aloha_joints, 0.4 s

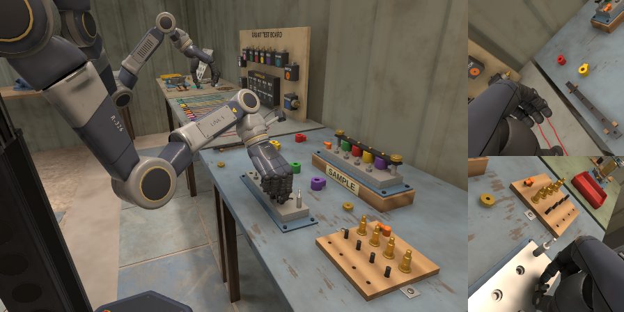R joints -5 26 -26 76 -25 -107 97, 477 -160 46, 0 1 -100, 26 -97 -1, 6, tips 15 32 125, 15 62 125, 7 45 63, -10 43 56, -22 42 51. L joints 70 46 -49 109 51 -96 -4, 439 347 250, 0 0 -100, -98 18 0, 39, tips 15 -20 124, 21 -75 125, 4 -74 125, -12 -75 122, -27 -77 109. Torso joints 635. Base. Camera 204 -688 425, 28 87 -41, 94 -33 -5
[1.225, 0.807, -0.850, 1.903, 0.889, -1.684, -0.078, 0.41, 0.015, -0.020, 0.124, 0.021, -0.075, 0.125, 0.004, -0.074, 0.125, -0.012, -0.075, 0.122, -0.027, -0.077, 0.109, -0.086, 0.452, -0.450, 1.323, -0.442, -1.867, 1.688, 0.07, 0.015, 0.032, 0.125, 0.015, 0.062, 0.125, 0.007, 0.045, 0.063, -0.010, 0.043, 0.056, -0.022, 0.042, 0.051, 0.635, 0.000, 0.000, 0.000]

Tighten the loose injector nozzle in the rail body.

[1.224, 0.807, -0.850, 1.901, 0.889, -1.683, -0.078, 0.41, 0.015, -0.020, 0.124, 0.021, -0.075, 0.125, 0.004, -0.074, 0.125, -0.012, -0.075, 0.122, -0.027, -0.078, 0.109, 0.179, 0.188, -0.522, 1.640, -0.365, -1.370, 0.816, 0.10, 0.015, 0.029, 0.125, 0.015, 0.063, 0.125, 0.007, 0.045, 0.063, -0.010, 0.043, 0.057, -0.021, 0.042, 0.051, 0.636, 0.000, 0.000, 0.000]
